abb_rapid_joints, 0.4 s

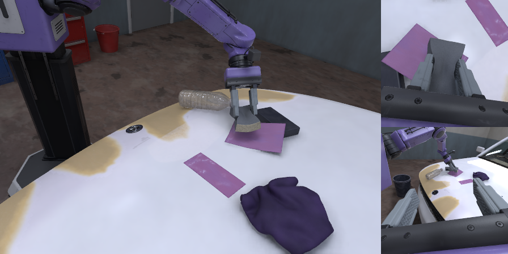R joints 142 41 32 102 62 -83 72, 452 -61 1146, -26 96 -7, 91 26 32, 94. L joints 126 37 -69 82 121 -81 75, 364 750 909, 69 9 -71, -1 -99 -14, 40. Torso joints 693. Camera 925 529 1304, -77 10 -63, 6 99 9
T_ROB_R: MoveAbsJ [141.5,40.7,31.8,102.5,62.3,-82.7,72.4], vmax, fine, tool0;
T_ROB_R: g_MoveTo 94.0;
T_ROB_L: MoveAbsJ [126.1,36.9,-68.9,82.2,120.6,-81.5,75.3], vmax, fine, tool0;
T_ROB_L: g_MoveTo 39.6;
Set_torso [693.2];

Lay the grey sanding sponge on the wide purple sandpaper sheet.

T_ROB_R: MoveAbsJ [141.5,40.7,31.8,102.5,62.3,-82.7,72.3], vmax, fine, tool0;
T_ROB_L: MoveAbsJ [119.5,41.8,-62.9,74.4,121.9,-75.9,76.3], vmax, fine, tool0;
T_ROB_L: g_MoveTo 37.8;
